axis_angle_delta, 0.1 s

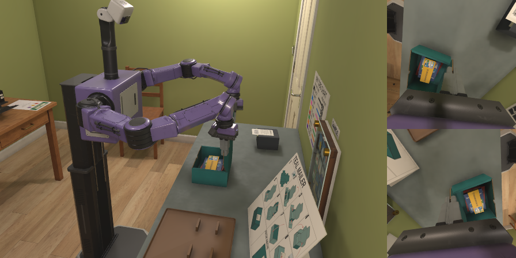R 591 -155 193, 5 10 -99, -98 22 -3, 2. L 591 146 192, 5 -11 -99, 98 22 3, 2. Base. Camera 693 -1318 795, -18 90 -40, 98 20 2

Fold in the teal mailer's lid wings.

right position: -2.4 0.9 -0.2; rotation: 0.07 -0.14 -0.99 21.3; gripper: 0.0
left position: -2.3 -0.8 -0.2; rotation: -0.05 -0.12 0.99 21.2; gripper: 0.0
base: 0.0 0.0 0.0
